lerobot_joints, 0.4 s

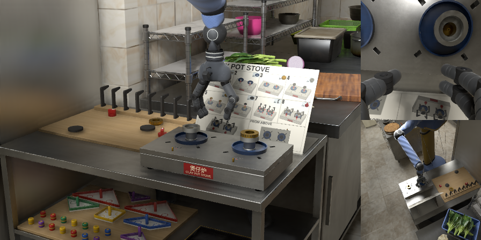R joints 66 91 -90 78 -66 5 15, 460 -950 929, -1 0 -100, 46 89 0, 64, tips 0 -44 176, 15 42 178, -15 43 178. Torso joints 867. Base. Camera -1323 -910 1450, 96 4 -29, 4 -100 -2
{"j1.pos": 65.8, "j2.pos": 91.2, "j3.pos": -90.2, "j4.pos": 77.6, "j5.pos": -66.4, "j6.pos": 5.0, "j7.pos": 14.6, "grip.pos": 42, "thumb_x.pos": 0.0, "thumb_y.pos": -44.2, "thumb_z.pos": 176.4, "index_x.pos": 15.2, "index_y.pos": 42.4, "index_z.pos": 178.2, "middle_x.pos": -15.2, "middle_y.pos": 42.5, "middle_z.pos": 177.8, "t1.pos": 866.8, "forward.pos": 0.0, "left.pos": 0.0, "turn_left.pos": 0.0}

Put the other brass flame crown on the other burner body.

{"j1.pos": 69.7, "j2.pos": 82.6, "j3.pos": -92.2, "j4.pos": 76.7, "j5.pos": -67.7, "j6.pos": 2.1, "j7.pos": 21.7, "grip.pos": 42, "thumb_x.pos": 0.0, "thumb_y.pos": -44.1, "thumb_z.pos": 176.5, "index_x.pos": 15.2, "index_y.pos": 42.6, "index_z.pos": 178.3, "middle_x.pos": -15.2, "middle_y.pos": 42.3, "middle_z.pos": 177.9, "t1.pos": 866.9, "forward.pos": -0.1, "left.pos": 0.0, "turn_left.pos": 0.0}
